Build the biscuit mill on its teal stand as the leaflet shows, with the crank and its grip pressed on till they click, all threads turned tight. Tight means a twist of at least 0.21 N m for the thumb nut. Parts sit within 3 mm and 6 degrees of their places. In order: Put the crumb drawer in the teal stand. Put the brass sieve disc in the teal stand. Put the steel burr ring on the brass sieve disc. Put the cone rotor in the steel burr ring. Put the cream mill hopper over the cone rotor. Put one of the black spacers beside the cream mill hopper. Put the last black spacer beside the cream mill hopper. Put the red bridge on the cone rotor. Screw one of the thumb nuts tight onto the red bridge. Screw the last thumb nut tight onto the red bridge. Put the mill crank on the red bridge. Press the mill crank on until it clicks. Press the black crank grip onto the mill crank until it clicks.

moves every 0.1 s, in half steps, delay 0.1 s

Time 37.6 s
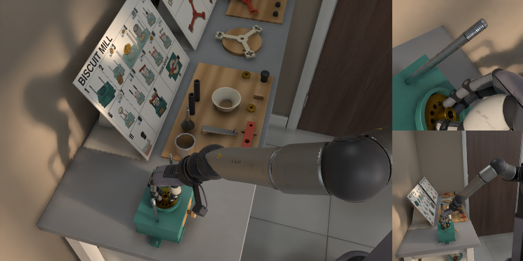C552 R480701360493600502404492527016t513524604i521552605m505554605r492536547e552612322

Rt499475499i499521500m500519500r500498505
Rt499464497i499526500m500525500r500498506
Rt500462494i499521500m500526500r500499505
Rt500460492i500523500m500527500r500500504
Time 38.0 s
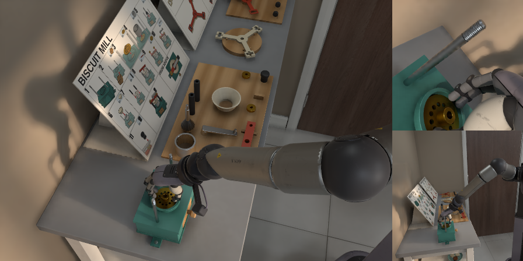C552 R480701360492600502404492527038t513515605i519564606m505567604r492534553e552612322

Rt501458489i500527498m500529499
Rt502457486i500533495m500508498
Rt502457484i501541491m500497500
Rt503455482i501545487
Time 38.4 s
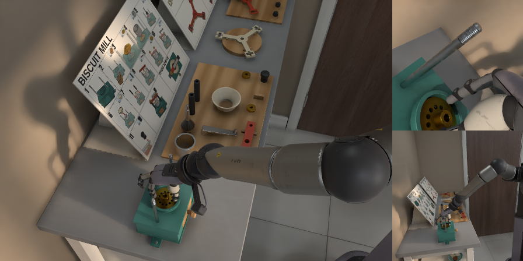C552 R479700360491600502404491527051t512512607i519560608m505590604r492534555e552612322

Rt503453481i501549485
Rt504450479i501552482m500498501
Ri501554480
Rt505450479
hold
Rt506450479i500554480
hold
Rt507450480
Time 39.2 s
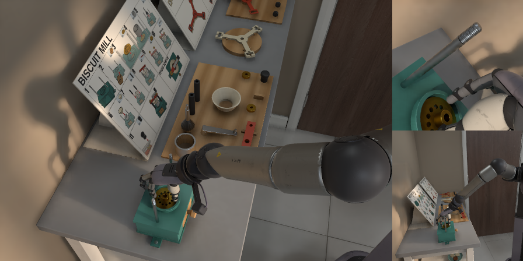C552 R479700360491600502404491526049t512512607i518561608m505586606r492534555e552612322

hold
Rt508451480
Rt508450480
Ri500553480
Rt509450479
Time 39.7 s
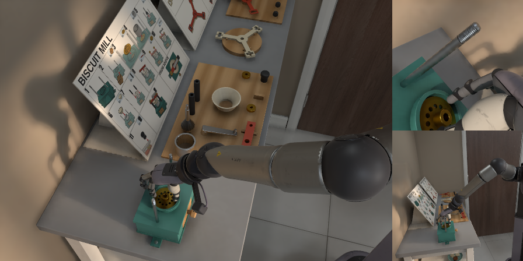C552 R479700361491600502404491526050t513511607i518561608m505586606r492534555e552612322

hold
hold
Ri499553480
hold
hold
hold
Rt509450478
hold
Rt510450478
hold
Ri500553480
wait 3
Rt509450478
Rt508450478
hold
Rt507450478
hold
Rt506450478
hold
Rt505450478
hold
Rt504451478
R508504496i501553480
R508486496501502498500t503451478
R509462497501502503500t502451479
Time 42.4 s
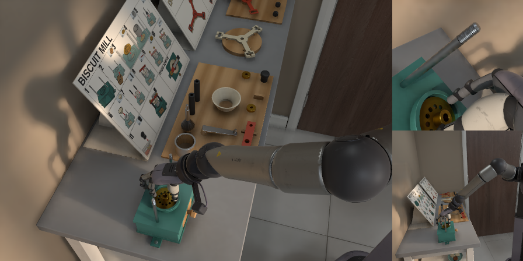C552 R479700361491600502404491526050t513511607i518561608m505586606r492534555e552611322

R514428500504500512500t501452479i502539485
R529394503505500521500t499458480i501489506
R529370515508500527500t498508505i501479512e552462456
R524374536508500527500t498518510i501481510e548470463
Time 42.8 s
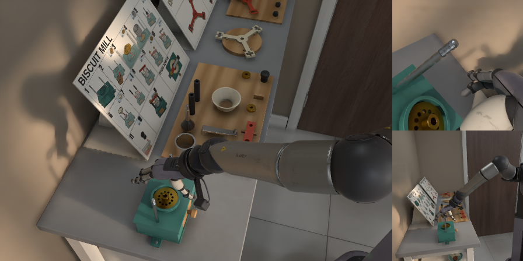C552 R481689361485599504405484526081t514471593i519601599m505586606r492534555e558606317

R529394564506500526500t499519510e532480476
R539420588506500523500t500514506
R543464606505502518500i500499500
R541506616
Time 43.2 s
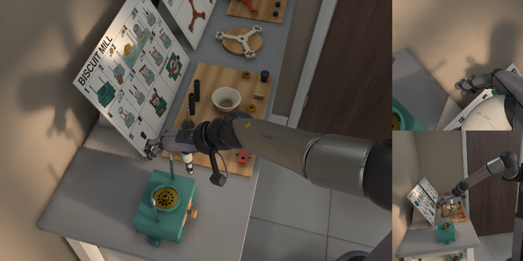C552 R485674371472596507408471526081t513491604i520585606m505586606r492534555e561604315

R530548618502500504500
R521574614499500497500
R513592607500500490500e426568585
R512600598499500484500e434570588
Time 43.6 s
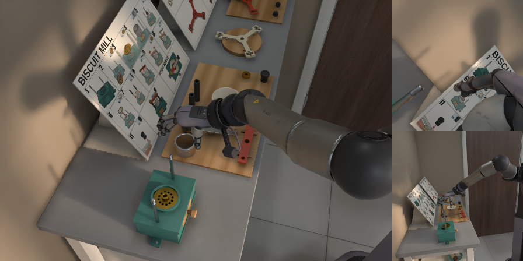C552 R489681389470595507408469526079t513493604i520582606m505586606r492534555e550611326

R510602587496500481500e445572583
R507598573495500479500e456562581
R506584555495500482500
R504566539496500485500
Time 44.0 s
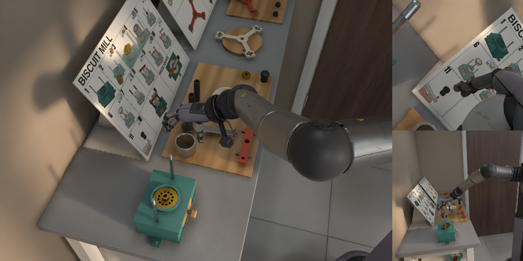C552 R490697402480598505406479526079t513493604i520582606m505586606r492534555e543621338

R504540522
hold
hold
hold
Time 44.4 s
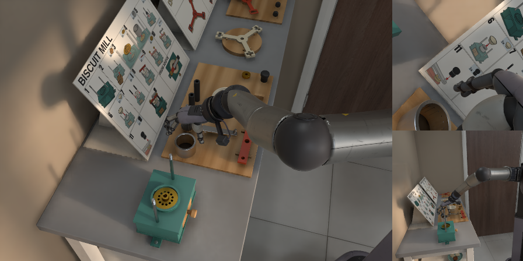C552 R491703406485599504405484526079t513493604i520582606m505586606r492534555e541624342

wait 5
R501500498
hold
hold
R503498499
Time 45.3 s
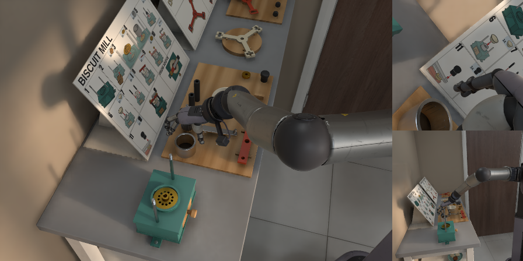C552 R491704406485599504405484526079t513493604i520582606m505586606r492534555e541624342

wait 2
R503516499500502500500t500505500i500500499m500496500
R504534498i500500499
R502548497i500501499m500496500
R502548497t499503500m500496500
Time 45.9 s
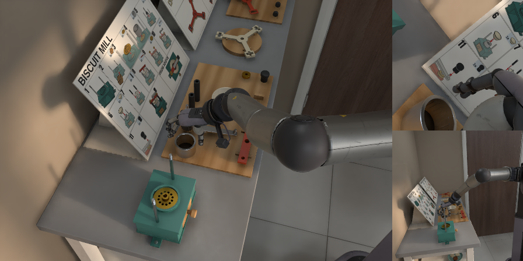C552 R491708406485599504405484527070t513498605i520579607m505582606r492534555e541627342

R501534498t500504500i500503498m500496500
R503520499t500505500i500503498m500496500
Ri500508498m500495500
Rt500504500m500495500
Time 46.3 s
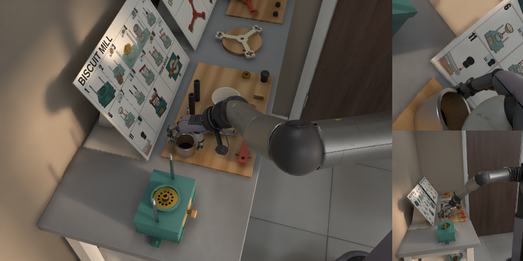C552 R491712406485599504405484527064t513503605i519580607m505577606r492534555e540630343

Rt500504500m500495500
Rt500504500m500495500
Rt500504500m500495500
Rt499500500m500499500
Rt500507500i500497501m500497499
Rt500514500i500493502m500494499r500500497
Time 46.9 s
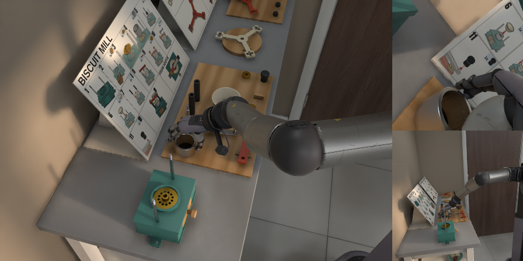C552 R491713406485599504405484527062t513505605i519587605m505573606r492534555e540630343

Rt501518498i500491502m500491498
hold
Rm500489498r500500498
R501496498t500516498i500497500m500486498r500500498
Ri500497500r500500498
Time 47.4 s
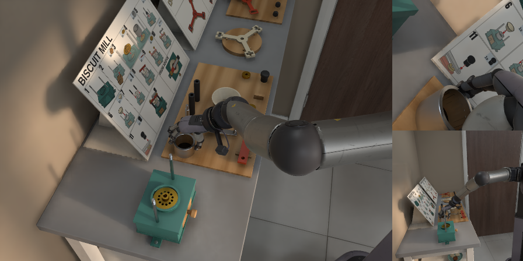C552 R491713406485599504405485527054t513509604i519577607m505574605r492534551e540630343

Rr500500498
hold
R501494498r500501498
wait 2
Rr500501498
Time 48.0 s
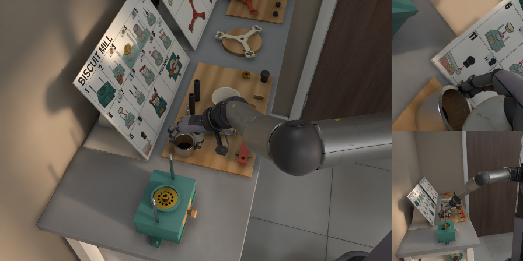C552 R491712406485599504405485527053t513509604i520577607m505573605r492535548e540630343

hold
hold
R502474497502498501500
R502450494500494500500e504472491
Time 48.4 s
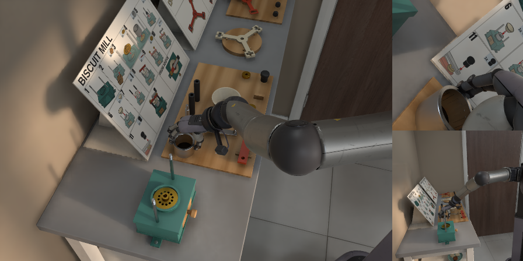C552 R491712406485599504405484527053t513509604i520577607m505573605r492536547e540629343

R498416489500486500500
R496390481500480500500
R492372470500476500500
R488362458500472500500e525416474
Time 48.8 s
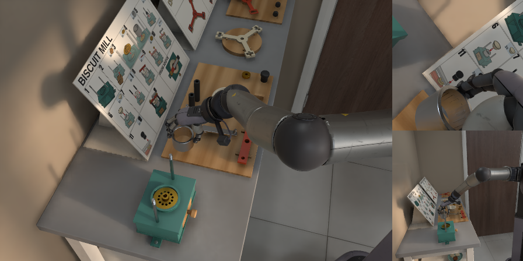C552 R490698403485599503403484519053t513509604i520577607m505573605r492536547e542620341

R483362444500470500500
R479366432500470500500
R477374418500470500500
R475382407500470500500
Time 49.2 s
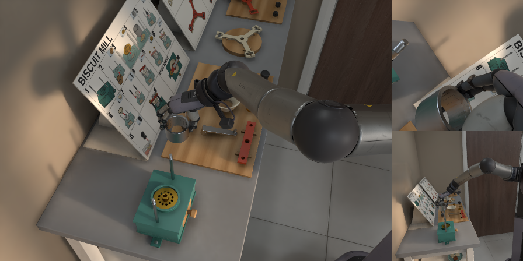C552 R486678394485599501401485503053t513509604i520577607m505573605r492536547e547608335

R475398392500470500500
R476420381500470500500
R479460373501468498500e534490444
R483504374501468498500
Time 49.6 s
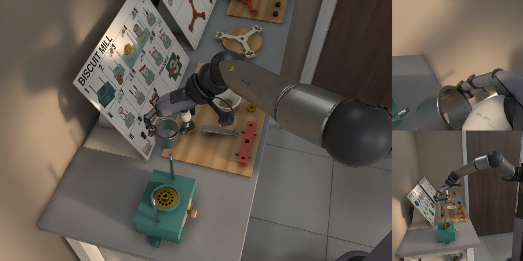C552 R482665377485599499402485487053t513509604i520577607m505573605r492536547e554601327

R488556392501468498500
R492594414498468499500
R496616443498470499500
R498620467498472499500
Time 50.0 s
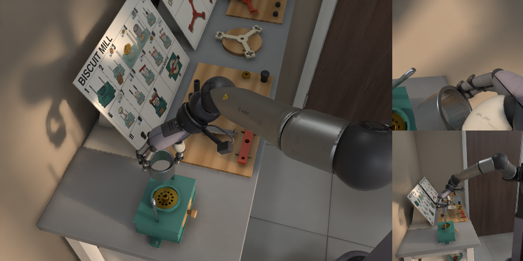C552 R480676362487599496405486471053t513509604i520577607m505573605r492536547e553607323

R503604485500476500500t498516498e467564516
R505580493500482500500
R504550498499488502500
hold
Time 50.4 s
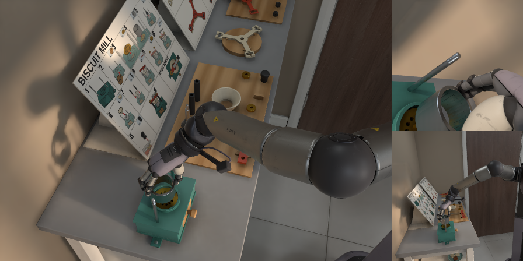C552 R480691360487599495409486460053t512509604i520577607m505574605r492536547e549616325

hold
hold
hold
Rt501516498
hold
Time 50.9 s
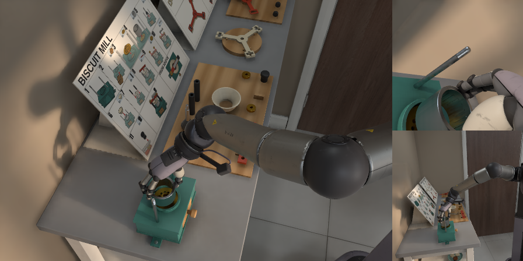C552 R480692360487599494410486459053t512509604i520577607m505574605r492536547e548617326

hold
R506496499
hold
hold
